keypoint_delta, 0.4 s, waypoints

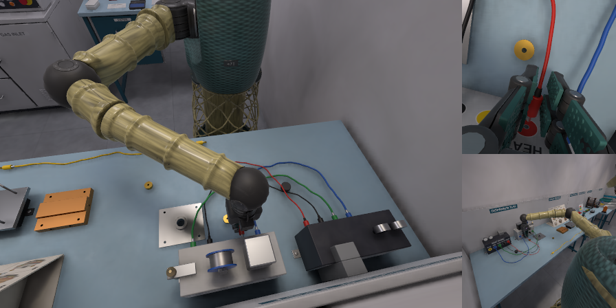R 45 623 190, 0 100 1, 98 0 19, 14. Base. Camera 692, 3 82 57, 100 -3 0

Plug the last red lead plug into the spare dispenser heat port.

R503500487513501503485501498 B500500500
